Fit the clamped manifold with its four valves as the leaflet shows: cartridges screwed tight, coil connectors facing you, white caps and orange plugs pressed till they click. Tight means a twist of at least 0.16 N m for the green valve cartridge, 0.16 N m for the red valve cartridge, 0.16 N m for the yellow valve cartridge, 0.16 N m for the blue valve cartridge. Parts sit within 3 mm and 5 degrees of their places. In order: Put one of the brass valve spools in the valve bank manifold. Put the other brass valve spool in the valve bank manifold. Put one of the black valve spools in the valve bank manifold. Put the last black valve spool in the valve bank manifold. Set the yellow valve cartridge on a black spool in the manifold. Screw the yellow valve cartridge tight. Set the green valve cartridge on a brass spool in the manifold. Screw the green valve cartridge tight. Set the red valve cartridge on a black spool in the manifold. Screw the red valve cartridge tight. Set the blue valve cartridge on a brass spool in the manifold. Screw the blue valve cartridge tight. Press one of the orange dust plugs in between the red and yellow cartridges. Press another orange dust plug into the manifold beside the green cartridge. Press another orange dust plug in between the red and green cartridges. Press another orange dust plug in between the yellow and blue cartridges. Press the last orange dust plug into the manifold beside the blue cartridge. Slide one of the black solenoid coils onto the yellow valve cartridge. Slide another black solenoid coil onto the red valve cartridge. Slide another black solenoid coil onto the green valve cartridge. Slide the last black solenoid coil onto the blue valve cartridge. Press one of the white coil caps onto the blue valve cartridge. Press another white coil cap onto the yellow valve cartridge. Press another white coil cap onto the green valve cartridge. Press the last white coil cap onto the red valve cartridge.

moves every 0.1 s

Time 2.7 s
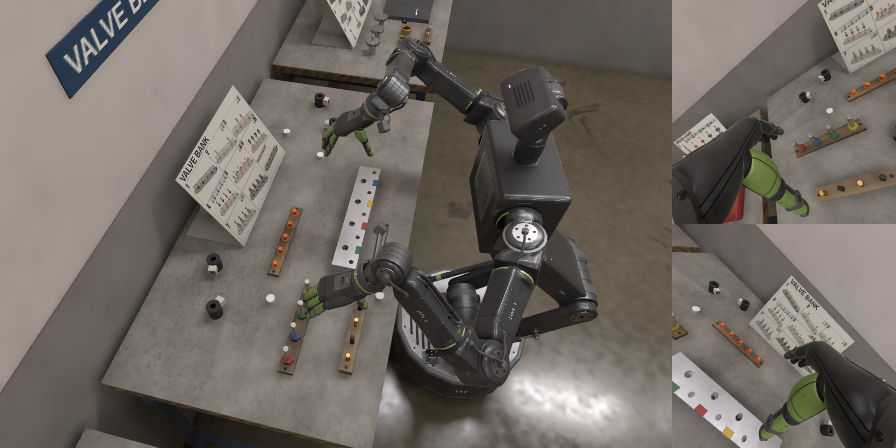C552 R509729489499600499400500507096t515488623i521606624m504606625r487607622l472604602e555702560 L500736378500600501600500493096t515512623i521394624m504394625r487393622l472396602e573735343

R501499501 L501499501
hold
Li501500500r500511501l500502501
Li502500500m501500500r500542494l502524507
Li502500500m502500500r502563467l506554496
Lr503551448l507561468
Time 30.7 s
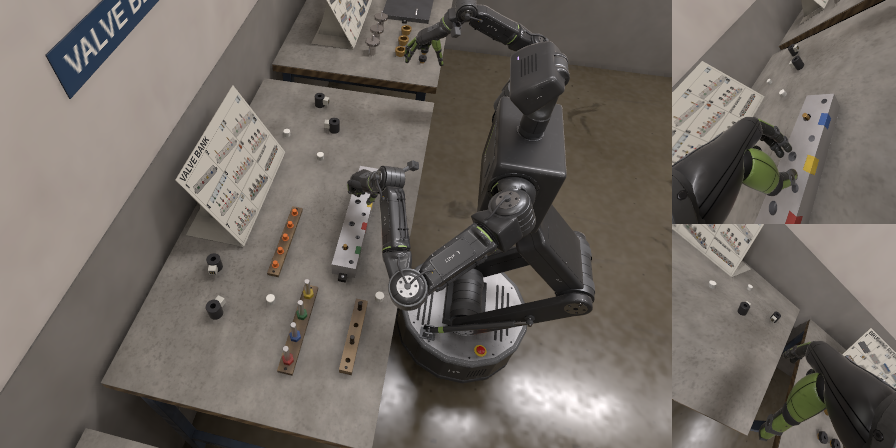C552 R577746619500600500403500524096t515488623i523606624m506606625r490540566l479539560e668733613 L523778488497600505556505417024t515473625i524433625m506433626r490460565l478461558e543753396

L497499436500503500500
L497499436499503500500r500500501l501500501
L497499436499504500500
L497500437500504499500
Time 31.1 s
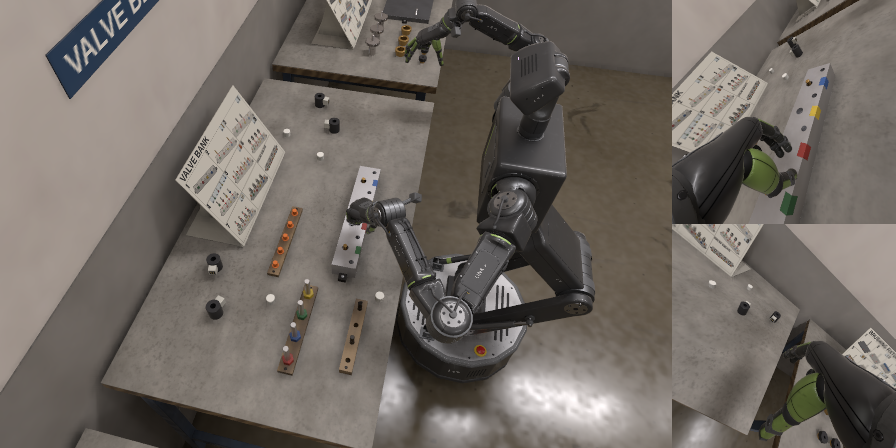C552 R577746619499600500403500524096t515488623i523606624m506606625r490540566l479539560e668733613 L521778460497600505552505414024t515473624i524433625m506433626r490460566l479461559e562744371

L496500437500504499500
L496499437500504500500
L497499437499503500500
L497500437499503500500
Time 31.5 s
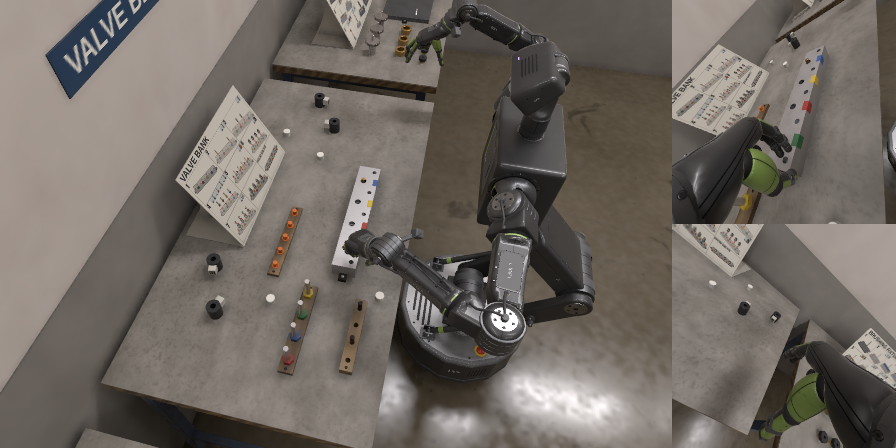C552 R578746619499600500403500524096t515488623i523606624m506606625r490540566l479539560e668733613 L520778432497600504548505412024t515473624i524433625m506433626r490460566l479461559e584729359

L497500438500503500500
L496500441500503500500
L497502448500503499500e516490498
L498506464e508497499
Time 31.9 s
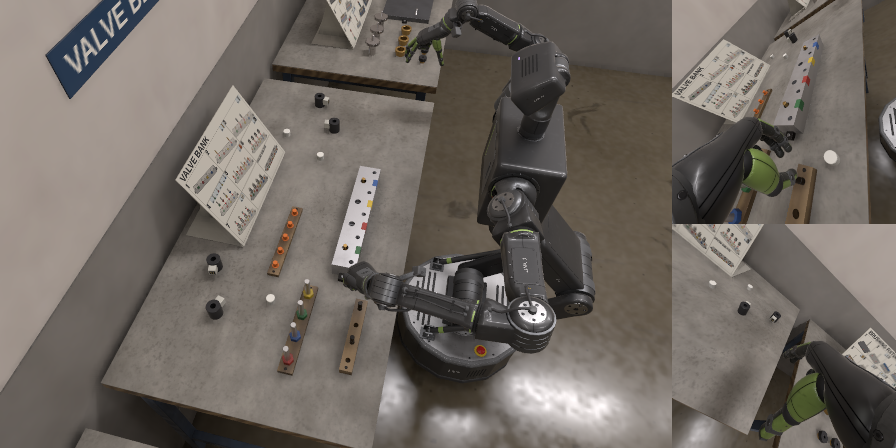C552 R578746619499600500403499524096t515488623i523606624m506606625r490540566l479539560e668733613 L518778408498600505545506411024t515473624i524433625m506433626r490460566l479461559e595720357

L498509479e504501499
L499507491499501500500
hold
hold
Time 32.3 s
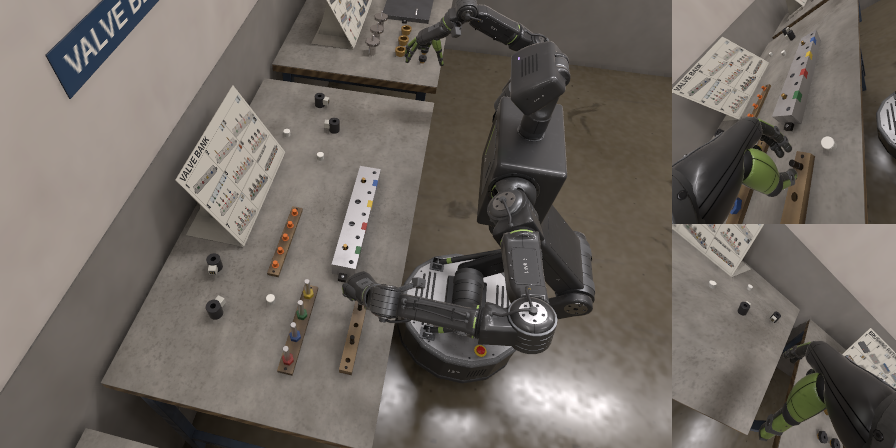C552 R577746619499600500403499524096t515488623i523606624m506606625r490540566l479539560e668733613 L518781404498600505544505410024t515473624i524433625m506433626r490460566l479461559e596720356

hold
hold
L499500501
L498500502
hold
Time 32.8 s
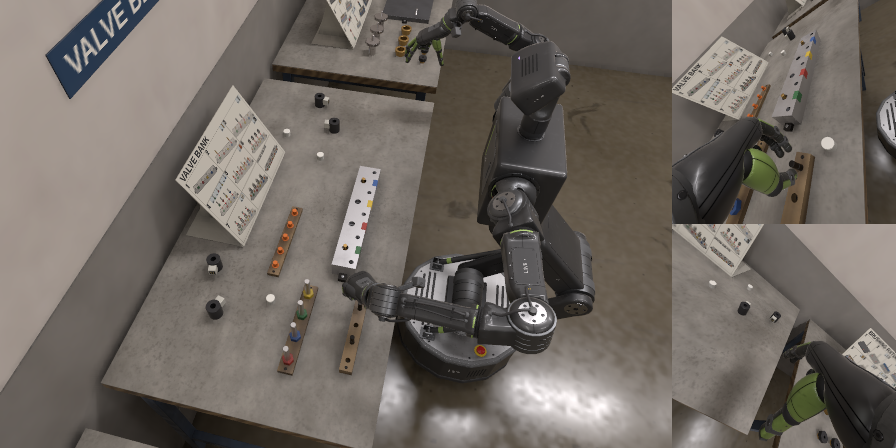C552 R578745619499600500403500524096t515488623i523606624m506606625r490540566l479539560e668733613 L518781405498600504544505410024t515473624i524433625m506433626r490460566l479461559e596720356

hold
hold
L498507500t500495500i500504500m501506500
L496514499
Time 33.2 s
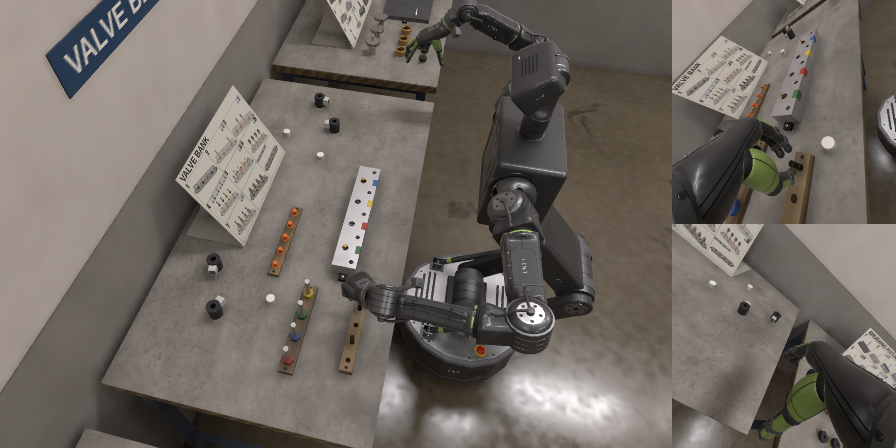C552 R578745619499600500403499524096t515488623i523606624m506606625r490540566l479539560e668733613 L517783405498600504544505410020t515471624i524435625m506436626r490460566l479461559e595720356

L496516499i500505500m500506499
L498513499t500496500i500505500m500506499
L500507500t500496500i500505500m500506500
L500502500t500496500i500505500
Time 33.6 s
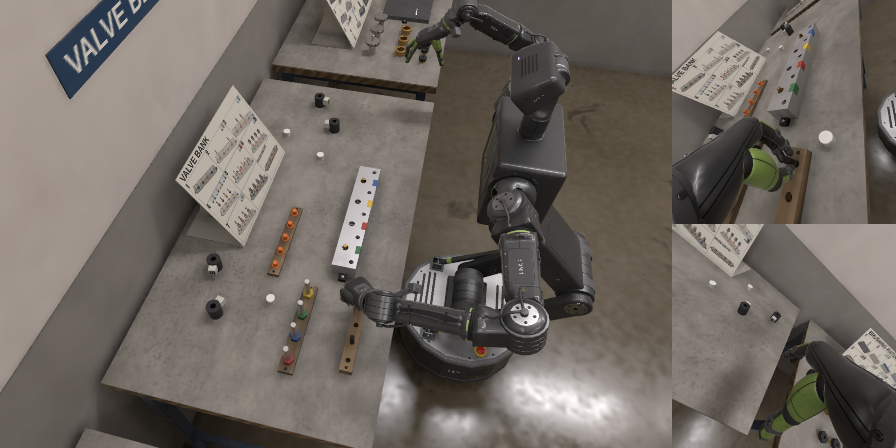C552 R577745619499600500403500524096t515488623i523606624m506606625r490540566l479539560e668733613 L517788405498600504544505410008t515466624i524441625m507444625r490460566l479461559e594722357

Lt500496500i500505500m500505500
Lt499500500i500505500m500501500
Lt500498499i500501499m500502499
Lt500493497i499502498m499503498r500500498l500500499
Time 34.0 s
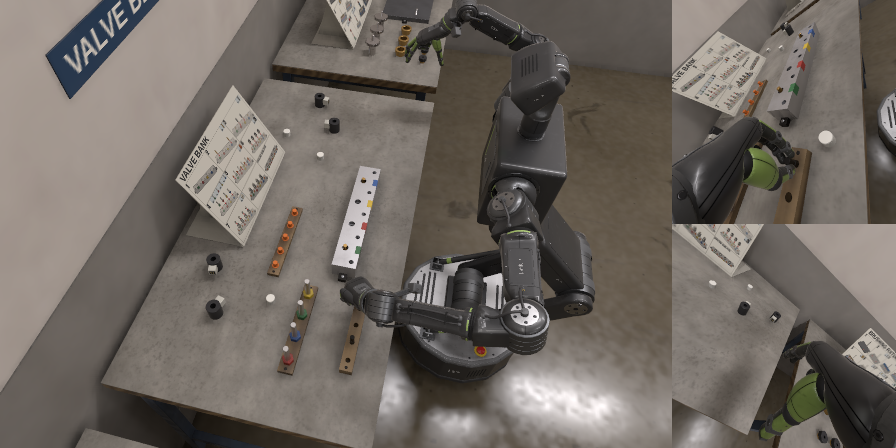C552 R578746619499600500403500524096t515488623i523606624m506606625r490540566l479539560e668733613 L517788405498600504544505410006t515465624i524444625m507445625r490460566l479461559e594722357

Lt501490497m499504498r500500497l500500497
Li499503499
Lt501493498i499504499r500500497l501500497
Li499505499r500500497
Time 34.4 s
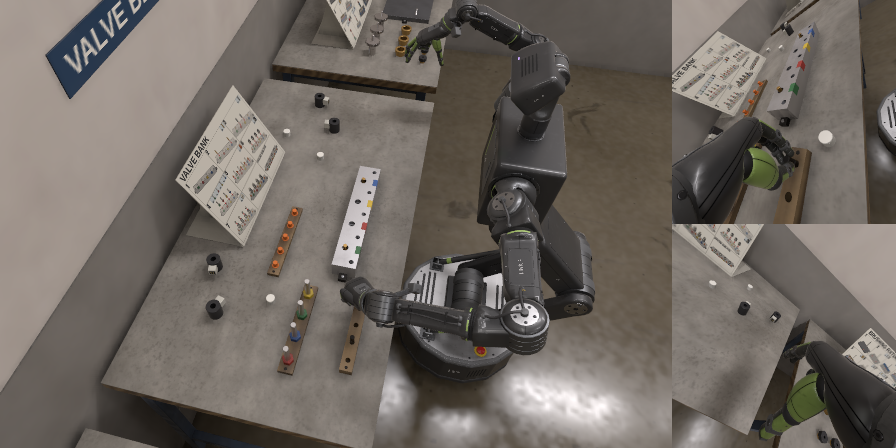C552 R578745619499600500403500524096t515488623i523606624m506606625r490540566l479539560e668733613 L517788405498600504544505410003t516463624i524443625m506446625r490460562l479461556e594722357

L499498500i499506498l501499498
L499489500t500496499i499505498m500502499r500500497l500500498
L500478504l500500498
L500472520500499500500t500495499i499504499r500499498l500499498
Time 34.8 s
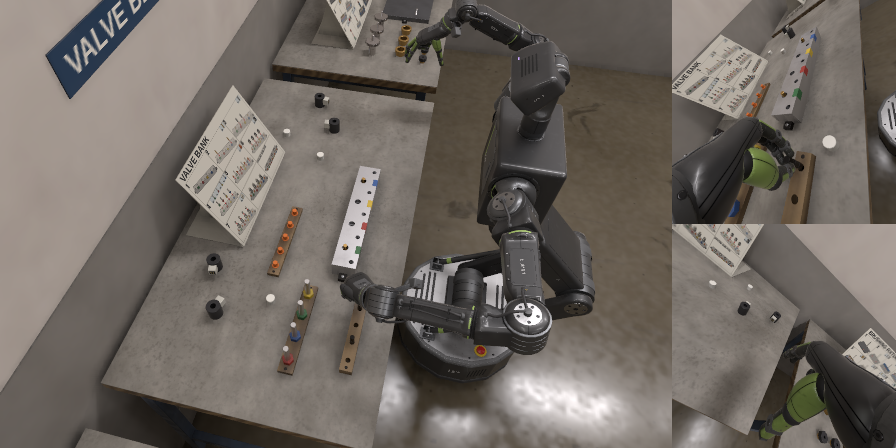C552 R577745619499600500403500524096t515488623i523606624m506606625r490540566l479539560e668733613 L517781406498600504544505410003t515463624i524444625m506447625r490460559l479461553e594721357

L500472538501498500500
L499477551501497500500
L499483557501496501500t500494498r499499499
L499487559502496501500
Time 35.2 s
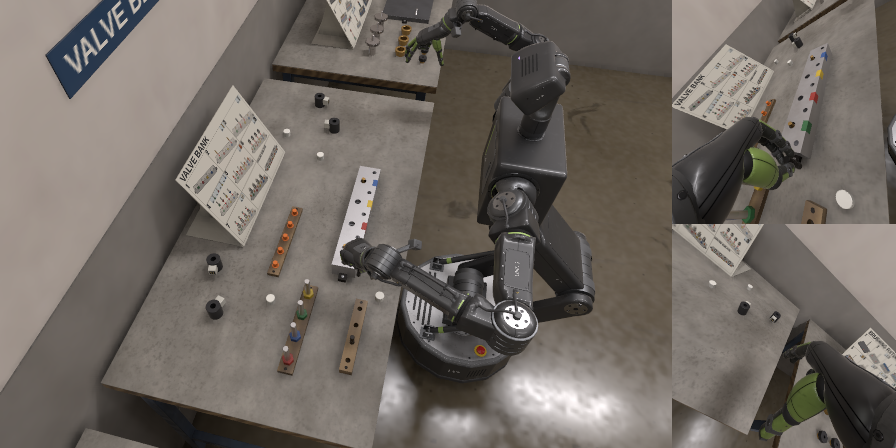C552 R578746619500600500403500524096t515488623i523606624m506606625r490540566l479539560e668733613 L517773429497600506548506412003t515463624i524443625m506447625r490458558l479459552e588725358

L499489559503496501500
L499492559503496501500
L499494559502496501500
L499497559502495501500
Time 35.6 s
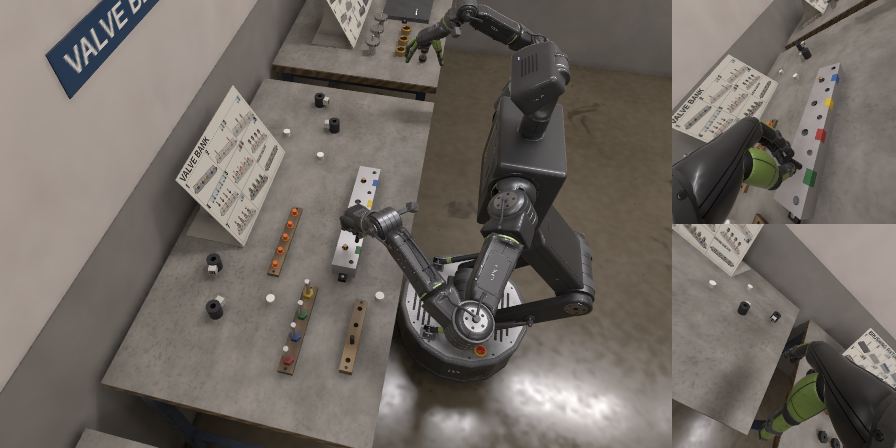C552 R577746619500600500403500524096t515488623i523606624m506606625r490540566l479539560e668733613 L516769455495600508552510415003t515463624i524443625m506447625r490458558l479459552e571738365

L499500560503495501500
L499501560503496502500t500494498i499505498r500499499l500499500e455520541
L500501559502496502500
L500501555502497501500t500493498i498506498l500500499
